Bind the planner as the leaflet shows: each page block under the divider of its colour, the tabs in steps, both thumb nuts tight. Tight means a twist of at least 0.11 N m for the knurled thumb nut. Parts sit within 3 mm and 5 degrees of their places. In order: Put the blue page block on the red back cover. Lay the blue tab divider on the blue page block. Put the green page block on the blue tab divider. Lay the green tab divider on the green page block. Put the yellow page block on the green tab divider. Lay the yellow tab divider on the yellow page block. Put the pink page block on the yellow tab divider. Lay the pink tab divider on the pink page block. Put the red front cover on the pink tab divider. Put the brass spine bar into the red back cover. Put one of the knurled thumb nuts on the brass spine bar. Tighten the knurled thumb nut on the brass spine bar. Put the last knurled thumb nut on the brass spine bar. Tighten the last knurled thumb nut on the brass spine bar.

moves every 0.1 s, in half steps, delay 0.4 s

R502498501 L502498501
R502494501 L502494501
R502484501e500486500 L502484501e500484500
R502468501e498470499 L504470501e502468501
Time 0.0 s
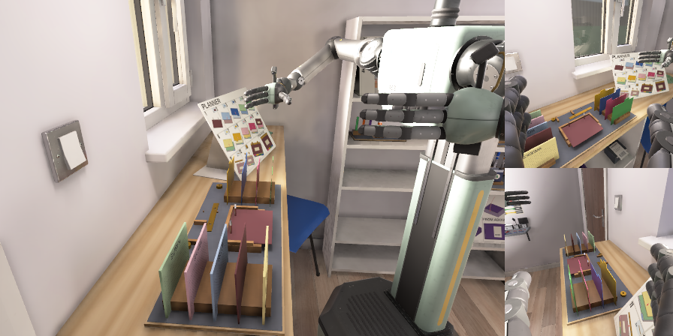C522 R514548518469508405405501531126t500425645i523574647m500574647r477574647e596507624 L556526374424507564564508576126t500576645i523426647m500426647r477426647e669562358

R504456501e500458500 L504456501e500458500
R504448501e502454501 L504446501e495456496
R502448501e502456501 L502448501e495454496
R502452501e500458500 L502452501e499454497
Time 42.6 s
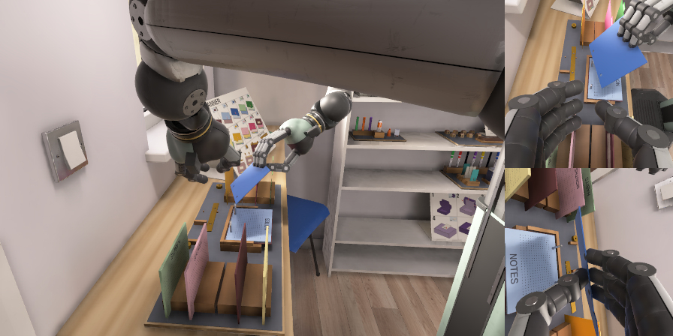C522 R508570419420546461447415509000t500492643i523505646m500505646r477505646e583537523 L482552377506570571600500492012t500516645i523486646m500486646r477486647e543501290

R523550483512520541500e554570407
R521546484512518537500e565558413
R517534489509514527500e553540432
R514522492506508519500e533524452
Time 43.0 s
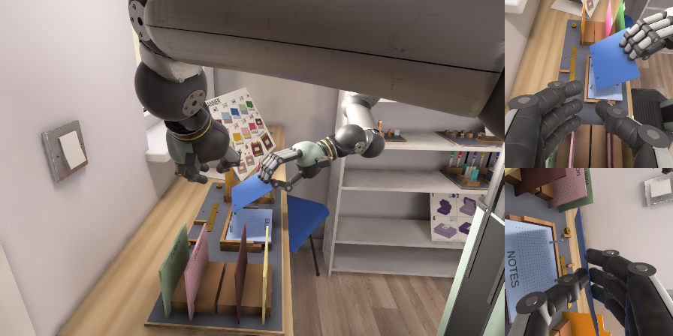C522 R511579416407527474470405506000t500492643i523505646m500505646r477505646e594557505 L482552377506570571600500492012t500516645i523486646m500486646r477486647e543501290

R508512496505504510500e515512476
hold
hold
R501498503
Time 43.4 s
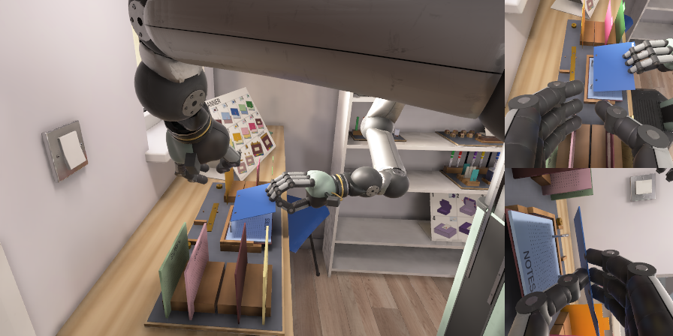C522 R515587414401506487494400501000t500492643i523505646m500505646r477505646e605566490 L482552377506570571600500492012t500516645i523486646m500486646r477486647e543501290

hold
hold
hold
R501498503 L505498504
hold
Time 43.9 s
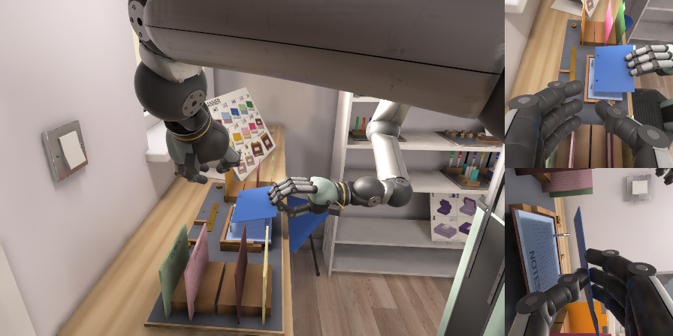C522 R515589413401503488497400500000t500492643i523505646m500505646r477505646e606566489 L482552377506570571600500492012t500516645i523486646m500486646r477486647e543501290

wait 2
R497504501497500501500
R494508500495500502500e507502492
R488510498493500502500e511504489
R489512496493498502500e509504488
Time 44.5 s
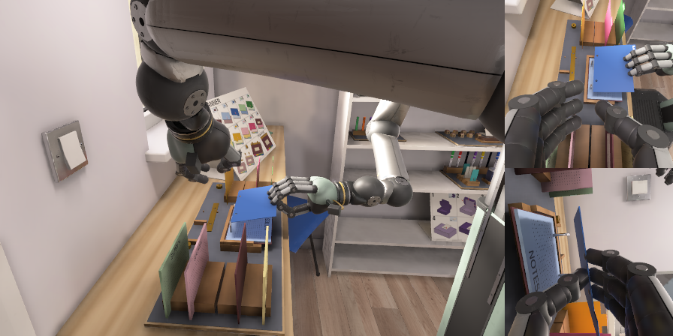C522 R515588413401503488497400500000t500492643i523505646m500505646r477505646e606566489 L482552377506570571600500492012t500516645i523486646m500486646r477486647e543501290

R493510497
R498508499498500499500
R500508500498500499500
R502508501
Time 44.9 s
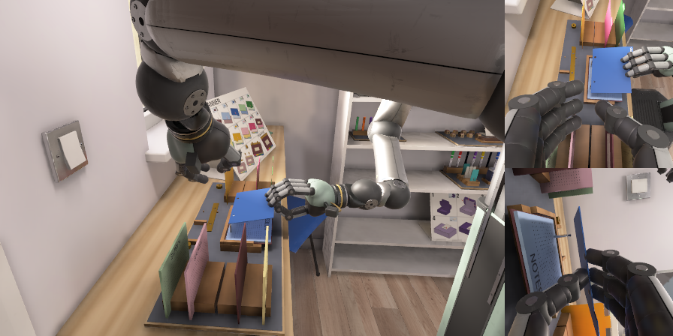C522 R513591413401502487498400503000t500492643i523505646m500505646r477505646e608567487 L482552377506570571600500492012t500516645i523486646m500486646r477486647e543501290

R501506503t500526484i500485492m500483491r500484492
R501506503
R501508503499500497500
R501510503500500494500
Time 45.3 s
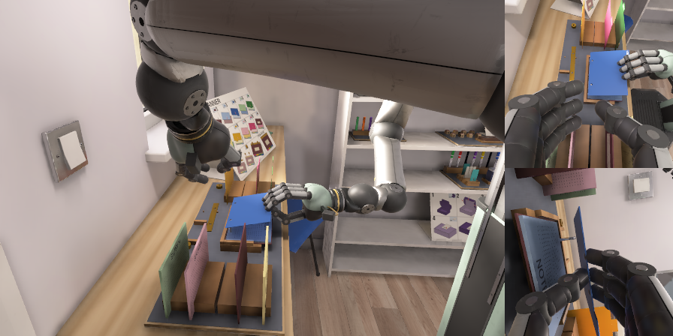C522 R512593412401502487498400505000t500492643i523505646m500505646r477505646e608567486 L482552377506570571600500492012t500516645i523486646m500486646r477486647e543501290

R502508501500500494500
R502506501500500496500
R502502501499500497500
R501500503
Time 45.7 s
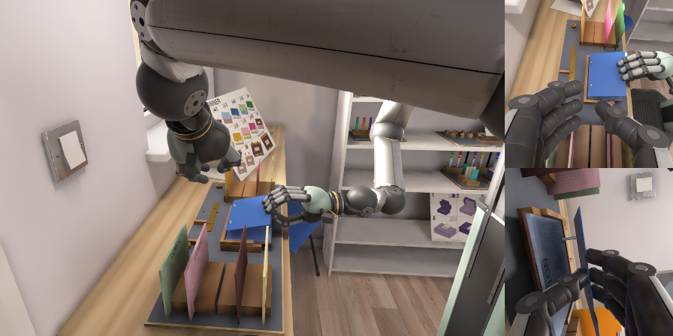C522 R512595413401503487496400505000t500492643i523505646m500505646r477505646e608567486 L482552377506570571600500492012t500516645i523486646m500486646r477486647e543501290

hold
hold
Rt500520489i500488495m500487494r500488495 L495506496497500501500
Rt500507497i500496498m500495498r500496498 L486518491494500500500
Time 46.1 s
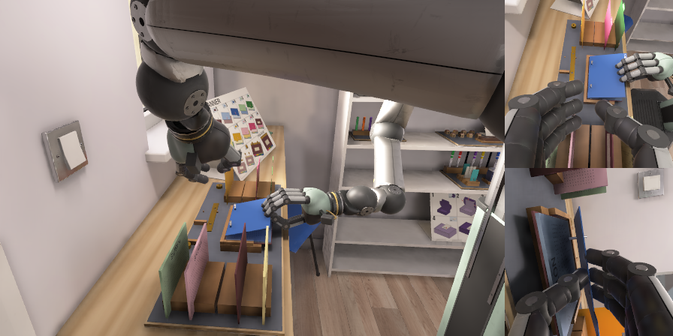C522 R512596412401506487493400505000t500492643i523505646m500505646r477505646e608567486 L482552377506570571600500492012t500516645i523486646m500486646r477486647e543501290

R502496501t500499500i500501500m500501500r500501500 L477532483489500500500
L466546477487500501500e476478525
R501496503i500501500m500501500r500501500 L457558467482500502500
R501496503t500500499 L452558463482500504500
R502496501t500498499i500502499m500503499r500503499 L455558466482500502500
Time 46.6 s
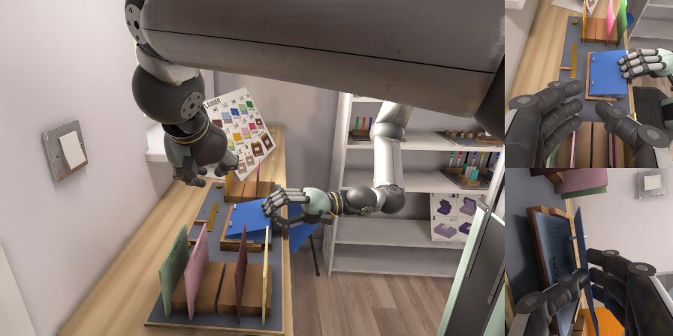C522 R512596412401506487493400505000t500491644i523505646m500505646r477506646e608567486 L480555376506572569600500492012t500516645i523486646m500486646r477486647e541501293

R504496501t500492500i500509499m500509499r500508499 L460552470484500503500
R508496501t500490501i500509500m500509500r500508500 L474536479489500502500
R515496501t500492501 L484522486491498501500
R526496499t500496501m500503501 L494510493
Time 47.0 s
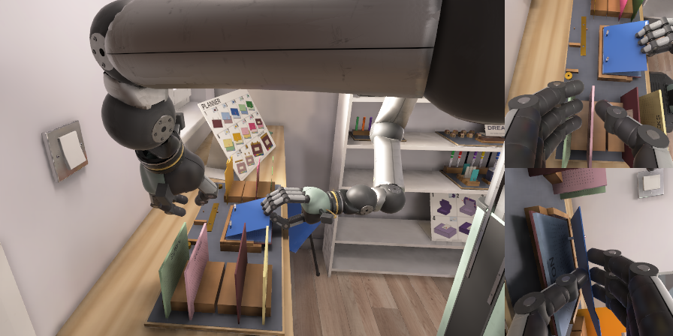C522 R512596412401506487493400505000t500490644i523507647m500507647r477507646e608567486 L470568367505580559600500492012t500516645i523486646m500486646r477486647e534498301

R537498499 L501502498497500501500
R542498496500500500500 L504498501
R537498497
R529500498t500501500
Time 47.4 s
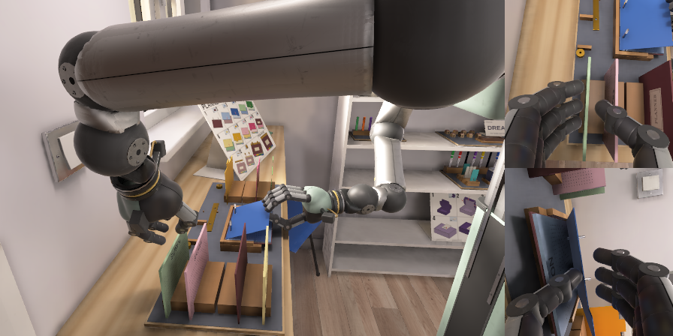C522 R513595412401506487493400505016t500482644i523515646m500515646r477515646e610567487 L464576363505585553600499492012t500516645i523486646m500486646r477486647e531498307

R517498500
R510498502
Rt500501500
hold
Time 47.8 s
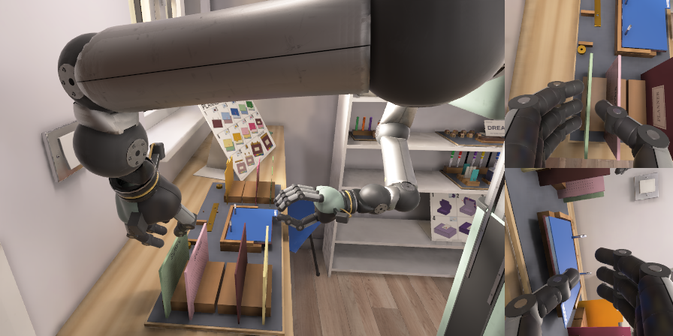C522 R521595412401507487493400505017t500481645i523516646m500516647r477515646e614568487 L464576363505585553600500492012t500516645i523486646m500486646r477486647e531498307

hold
R498494506498498495500 L503502499493500502500
R491486512494496487500e484490530 L504506495486500503500
R483474523491494479500e476480553 L504512491476500502500
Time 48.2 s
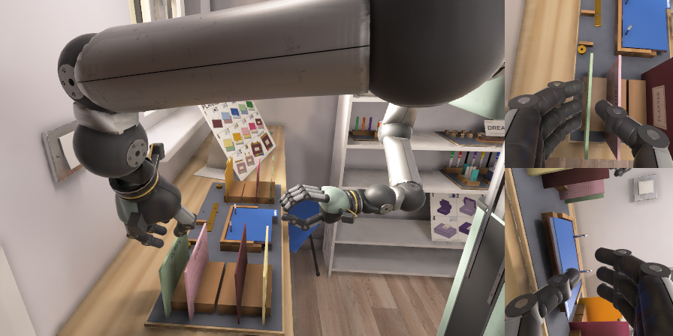C522 R523595412401506487493400505016t500482645i523516646m500516647r477515646e615568487 L464576363505585553600500492012t500516645i523486646m500486646r477486647e531498307

R475464531489490472500 L504520484467500503500
R469456537487486467500 L503524486464500504500e488482527
R468454539484486462500 L505526487469500503500e486480527
R469450537483486460500 L504524491478500502500e491490524
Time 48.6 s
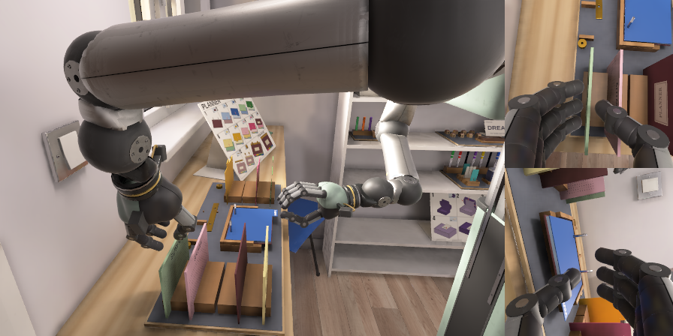C522 R521593414402515484484402509016t500482645i523516646m500516647r477515646e613565493 L464578361504590544600500492012t500516645i523486646m500486646r477486647e530497308

R470452536484484462500 L503520493489498502500t500498500i500501500m500501500r500502500e494502515
R471456532487486467500 L503514497495500502500t500495500i500504500m500504500r500505500
R477464528490488471500e445400578 L503508499t500495500
R479468526489488472500e439398565 L504504500500500500500t500495500i500504500m500504500r500505500
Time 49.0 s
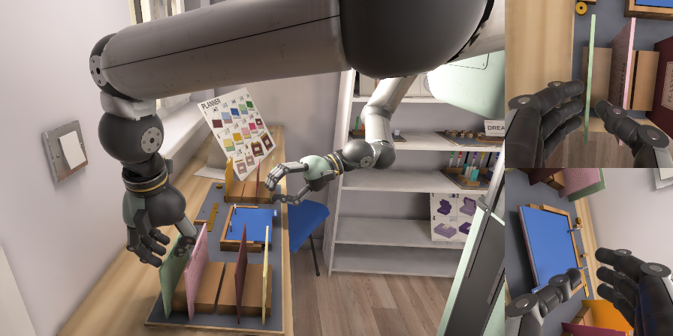C522 R514584422412539472456412517016t500482645i523516646m500516647r477515646e604554513 L464584358502597523600500492012t500516645i523486646m500486646r477486647e528493313

R476468530488488470500e438396552 Lt500495500i500504500m500505500r500505500
R475468531488488468500e442404536 Lt500495500i500504500r500505500
R472466534488488463500 Lt500500499i500504500m500505500r500500499
R469462537485486460500 L503496499t500498499i500499500m500501500r500502499
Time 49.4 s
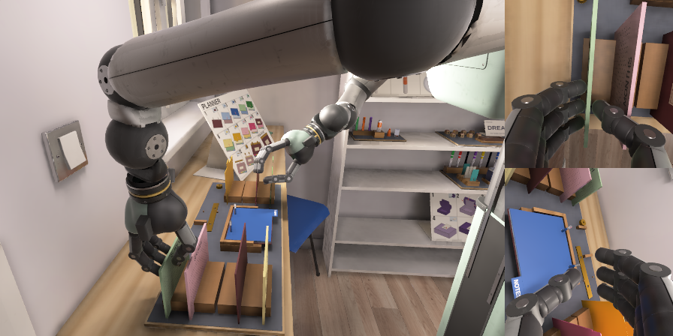C522 R508576428425554461436425519016t500482645i523516646m500516647r477515646e593533530 L464586357501598520600500492005t500512645i523489646m500489646r477490647e528494314

R465458542486486458500 L504488501t500487494i500505498m500506498r500507497
R466458541486484456500 L504476501t500475487i500510495m500511495r500513495
R464456540485484456500 L504456506506500500500t500468480i500516492m500516492r500517492
R465456536484486458500 L506434513513500499500t500470481m500517491e500466487
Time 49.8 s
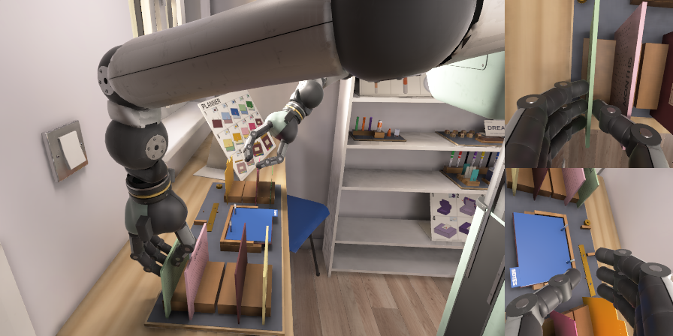C522 R501568436444566450418446520016t500482645i523516646m500516647r477516646e583516536 L464586357502598521600500492002t500511645i523492647m500492647r477492647e528494313

R466458534485486460500 L507416522520500497500i500517492r500518491e501458485
R469462531485486465500 L507404533529500498500e506460479
R476468523490490471500 L511404540535500498500e514468473
R486476516492494480500 L517408547536502501500e518476468
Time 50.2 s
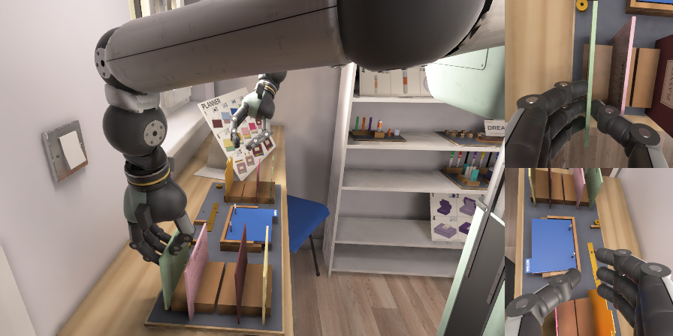C522 R493559445472573438404476515016t500482645i523516646m500516647r477516646e574508534 L464577359502597525600500492000t500507644i523492646m500492647r477492647e528490310

R495486509495496490500 L530430550530502507500e526502459
L545452555523502517500e536522443
L566480563519502529500e545540431
R503498499 L580506566511500538500e552550436
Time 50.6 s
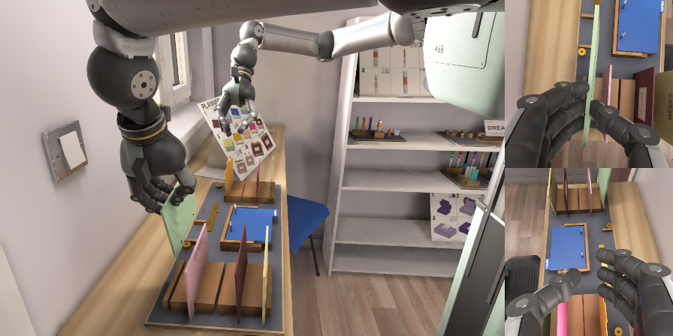C522 R488553451493571430400498509016t500482645i523516646m500516647r477516646e563503528 L466557368502588547600502492000t500507644i523492646m500492647r477492647e532482303

L589522572507500545500
L592526575508500548500
L589526572508500548500
L582528565506498547500
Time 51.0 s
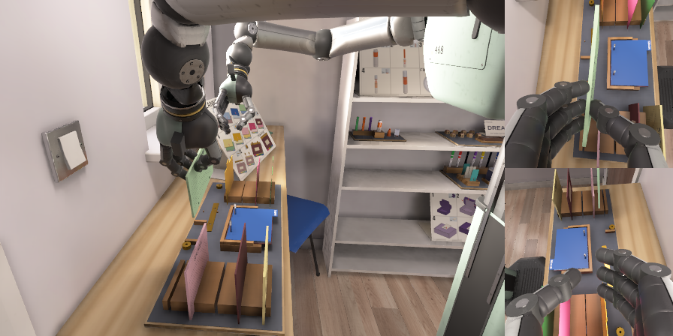C522 R488552451494570429400500508016t500482645i523516646m500516647r477516646e562502528 L478552382486581558597523492000t500507644i523492646m500492647r477492647e542489288

L574534558504496546500
L560538546501492543500t500472482m500518490
L544538531500488540500
L529536519498488533500e537598514
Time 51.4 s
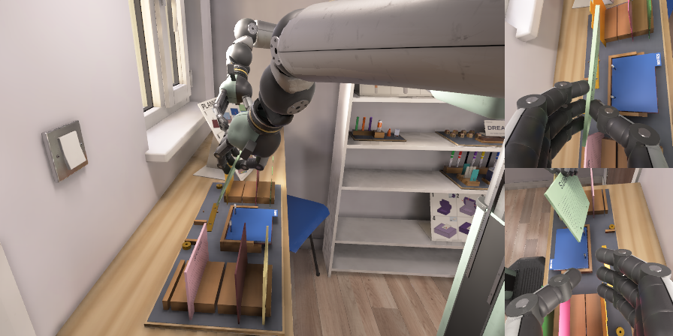C522 R488552451494570429400500508016t500482645i523516646m500516647r477516646e562502528 L496558398458568560582556494000t500507644i523492646m500492647r477492647e549501283

L518532509498488527500e544598521
R503498499 L514530507499488525500e543598533
L514534507498486527500e546604549
L514536507495486530500e552608562
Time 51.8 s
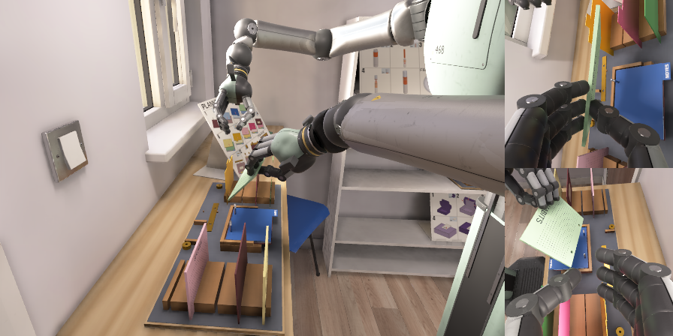C522 R488552451494570429400500508016t500482645i523516646m500516647r477516646e562502528 L505566405437554555563577497000t500507644i523492646m500492647r477492647e555519285

L516538508494486532500e560604569
L517544511495482537500e560596578
L520552514495480543500
L522552515495480543500e568576587
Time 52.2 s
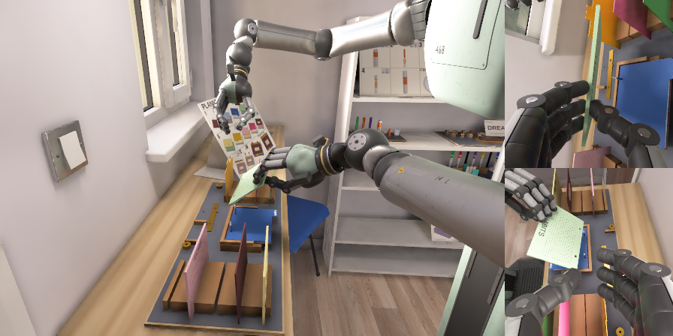C522 R488552451494571429400500508016t500482645i523516646m500516647r477516646e562502528 L508573407423543548549587500000t500507644i523492646m500492647r477492647e565541294

L520546514495482541500e579564581
L517536511496486533500e567546566
L514524507498490523500e546528547
L507512503500494513500e524516528
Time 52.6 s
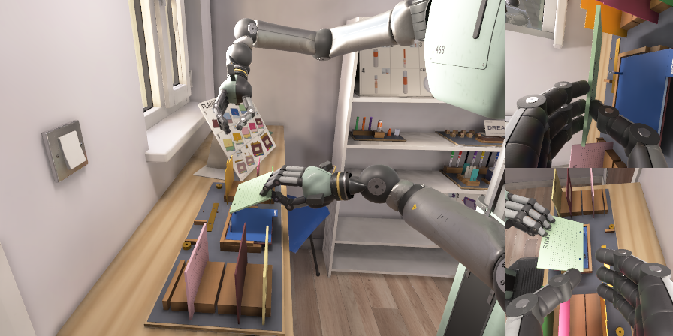C522 R488552451494570429400500508016t500482645i523516646m500516647r477516646e562502527 L512584410409521536523597500000t500507644i523492646m500492647r477492647e579559311

Lt500473483
hold
hold
hold
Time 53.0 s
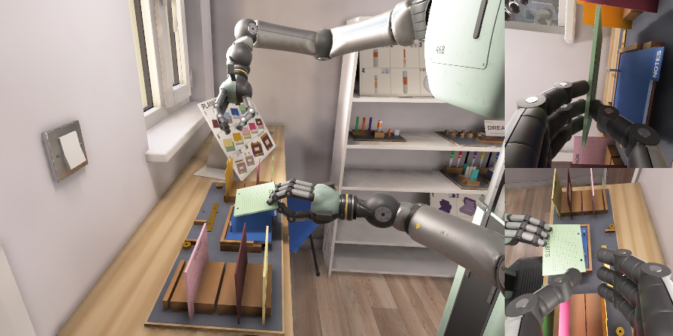C522 R488552451494570429400500508016t500482645i523516646m500516647r477516646e562502527 L515589412404506529506600499000t500507644i523492646m500492647r477492647e590566322

hold
R503498497
R504498495 L501498496
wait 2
L501498498
hold
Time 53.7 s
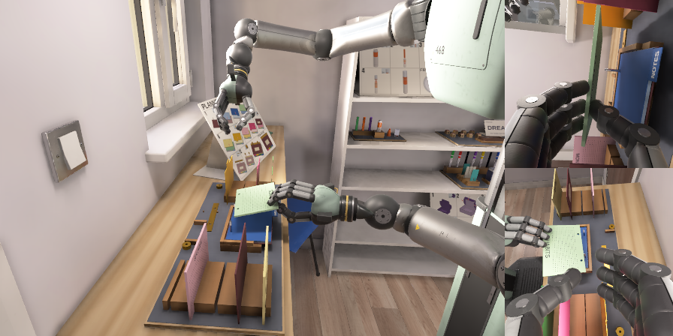C522 R488552451494570429400500508016t500482645i523516646m500516647r477516646e562502527 L515589412404505528505600499000t500507644i523492646m500492647r477492647e590566322

L501500496
L499500491500502500500e504498491
L495502485502504501500e508494479
L491504478502508501500e507490469
L490506471503508499500
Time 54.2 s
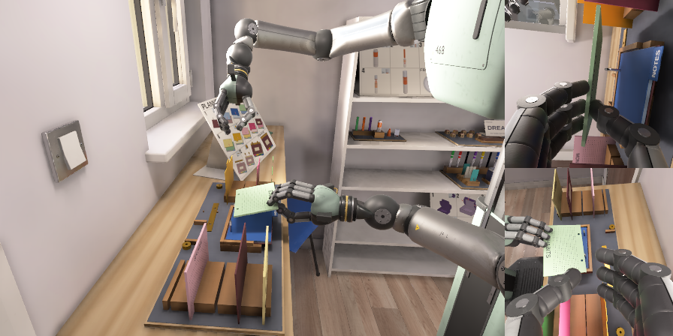C522 R488552451494570429400500508016t500482645i523516646m500516647r477516646e562503527 L515590411404505528505600499000t500507644i523492646m500492647r477492647e590566321

L488506470504508500500
L488506476504508501500t500474484i500517491m500519490
L493504485502506501500
L499504491
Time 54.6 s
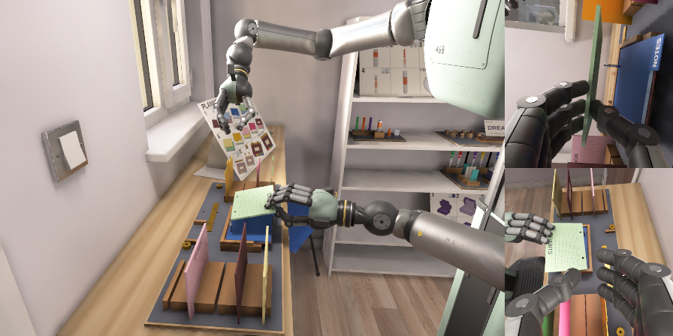C522 R488552451494570429400500508016t500482645i523516646m500516647r477516646e562502527 L513591407406505533506600500000t500507644i523492646m500492647r477492647e591564315

L501506496
L501510496
L503510499
L503508499
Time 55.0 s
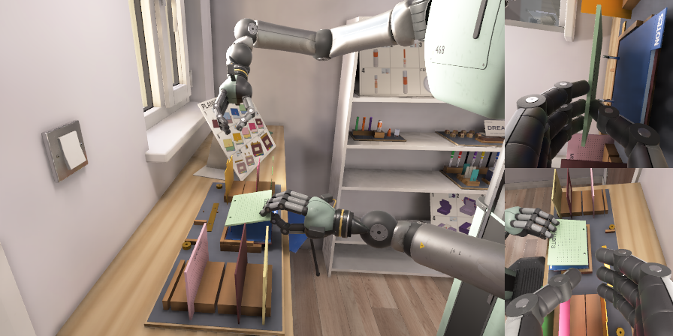C522 R488552451494570429400500508016t500482645i523516646m500516647r477516646e562502527 L511592404407505537506600502000t500507644i523492646m500492647r477492647e590562310

L501506498
L500508500501500498500
L500512500500500496500
L501514498500500494500
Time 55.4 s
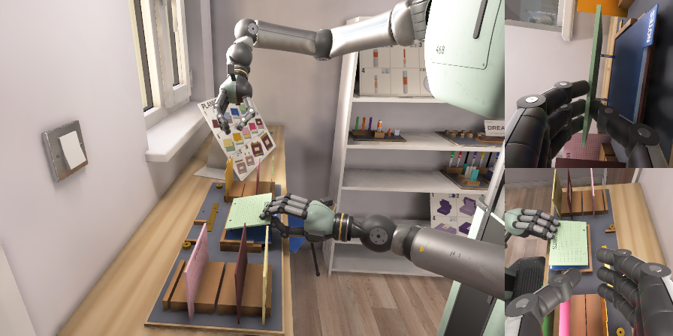C522 R488552451494570429400500508016t500482645i523516646m500516647r477516646e562502527 L511594403407505537506600502000t500507644i523492646m500492647r477492647e590562311

L501510498500500496500
L501506498499500497500
hold
hold
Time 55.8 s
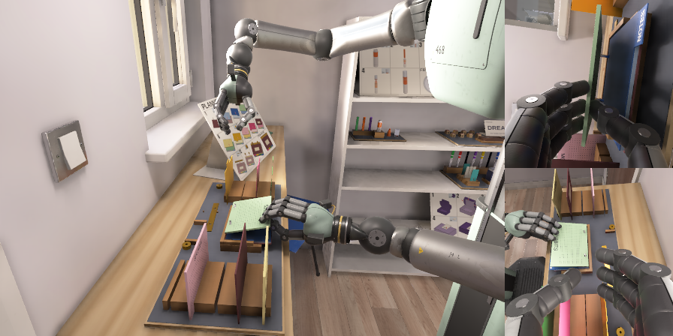C522 R488552451494570429400500508016t500482645i523516646m500516647r477516646e562502527 L510597403407508537509600502000t500507644i523492646m500492647r477492647e590562311

R512506502503500499500 Lt500476486i500516492m500518490r500517492
R524516509507500498500 Lt500489495i500507497m500508496r500508497
R542530520511500500500 L503496499t500501500i500500501m500500501r500500501
R560542529513500499500 Li500499500m500499500r500499500
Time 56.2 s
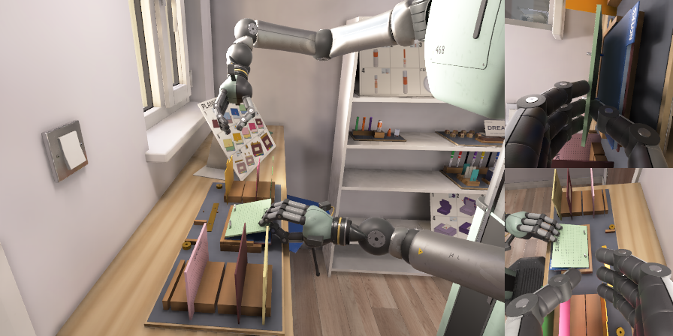C522 R488552451494570429400500508016t500482645i523516646m500516647r477516646e562502527 L510598403407509537510599501000t500507644i523492646m500492647r477492647e591562311

R570550535515500499500 L503496499
R576556537518500498500 Lt500500499i500499499m500499499r500499499
R573554534518500498500 L503496499t500501499i500498499m500498499r500498499
R563546530515500499500 L503496499t500506499i500495499m500495499r500494499
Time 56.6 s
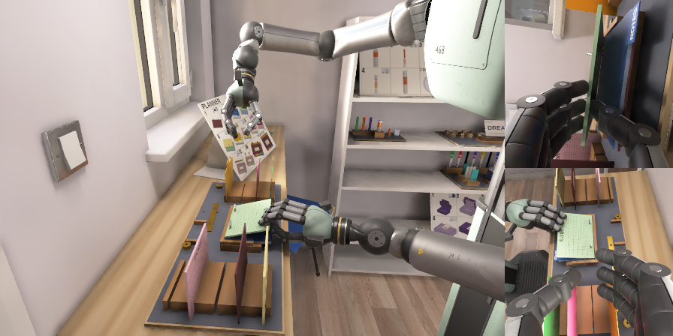C522 R496559455495575435400500508016t500482645i523516646m500516647r477516646e568504532 L510598403407509537510599501001t500509645i523490647m500491647r477491648e591562311

R547534522511500500500 L507496498t500507500i500495500r500495500
R534522513507500498500 L514496497m500497500
R518510504 L525498496t500503501i500499501
L532498495
